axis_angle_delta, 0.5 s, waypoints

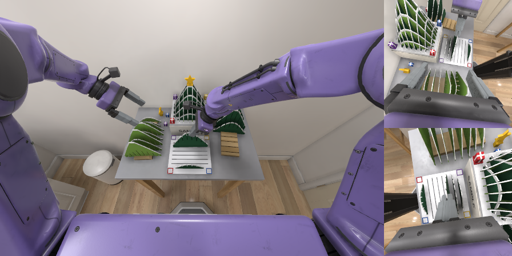R 432 0 1030, 0 44 -90, 100 0 1, 2. L 462 212 1132, 0 -65 -76, -100 0 0, 94. Base. Head 0 54. Camera 123 0 1502, 58 0 -81, 1 -100 0

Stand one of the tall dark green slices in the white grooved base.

right position: 0.0 0.2 -0.2; rotation: 0.00 0.69 -0.72 0.6; gripper: 0.0
left position: 0.0 0.0 0.0
base: 0.0 0.0 0.0
head: 0.1 -0.1
